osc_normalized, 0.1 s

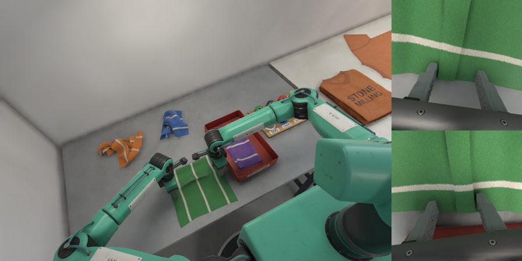R 488 30 24, -12 0 -99, 99 1 -12, 55. L 490 260 25, -12 0 -99, -99 0 12, 55. Base. Camera 87 242 957, 56 -18 -80, -42 -90 -9

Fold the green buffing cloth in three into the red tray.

[-0.005, -0.001, 0.000, -0.001, 0.077, -0.001, -0.05, -0.005, 0.000, -0.005, 0.008, 0.073, 0.000, -0.05, 0.000, 0.000, 0.000]
